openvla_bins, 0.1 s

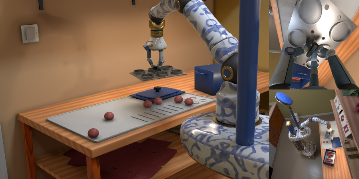R 108 -108 1699, 3 94 33, -40 -30 87, 5, tips 0 -19 146, 5 3 146, -6 3 146. Base. Camera 505, -4 -97 -25

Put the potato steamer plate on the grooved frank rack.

128 128 128 128 128 128 27 128 128 128 128 128 128 128 128 128 128 107 128
